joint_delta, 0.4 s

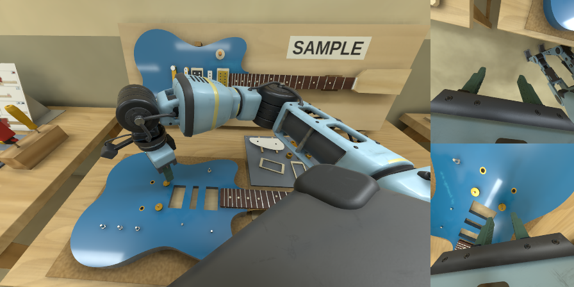R joints 114 21 -80 102 -92 99 162, 464 -45 950, 0 0 -100, 99 16 0, 37. L joints 127 85 -77 126 104 -107 8, 354 400 1031, 0 0 -100, -59 -81 0, 70. Torso joints 396. Base. Head -32 45. Camera 187 -43 1302, 60 -37 -71, -53 -85 0

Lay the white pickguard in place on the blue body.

R492630518589513509204544 L500500500500500500500499 E501500
